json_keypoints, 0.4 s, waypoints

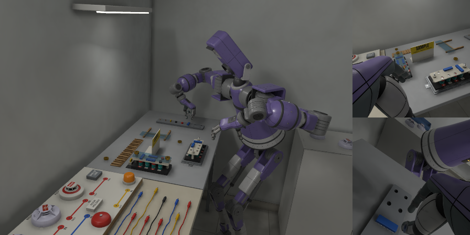R 191 -369 894, 0 1 -100, -74 68 1, 9, tips 15 30 125, 16 65 126, 6 43 74, -10 40 66. L 361 297 1062, -27 -33 -91, -76 64 0, 96, tips 15 12 123, 21 -106 124, 4 -106 125, -13 -107 122. Base. Camera 1111 1274 1582, -42 -84 -35, -90 43 5
{"right": {"points": [191.6, -369.8, 1014.4, 202.1, -378.5, 894.3, 180.7, -358.9, 894.5], "thumb": [14.8, 29.9, 124.6], "index": [15.7, 64.6, 125.7], "middle": [6.2, 43.4, 74.3], "ring": [-10.0, 40.0, 65.6]}, "left": {"points": [393.1, 336.3, 1171.1, 316.3, 334.6, 1062.2, 405.0, 259.9, 1062.6], "thumb": [15.0, 12.0, 123.1], "index": [21.1, -105.7, 124.2], "middle": [4.0, -106.2, 125.3], "ring": [-12.5, -106.9, 121.5]}, "base": [0.0, 0.0, 0.000]}

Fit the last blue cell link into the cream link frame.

{"right": {"points": [182.2, -390.4, 990.1, 192.7, -400.0, 870.1, 171.5, -380.5, 870.1], "thumb": [14.6, 29.9, 124.6], "index": [15.3, 65.2, 125.7], "middle": [6.3, 43.4, 74.1], "ring": [-9.9, 40.1, 65.3]}, "left": {"points": [393.4, 336.4, 1171.3, 316.5, 334.9, 1062.4, 405.2, 260.0, 1062.6]}, "base": [0.0, 0.1, 0.000]}
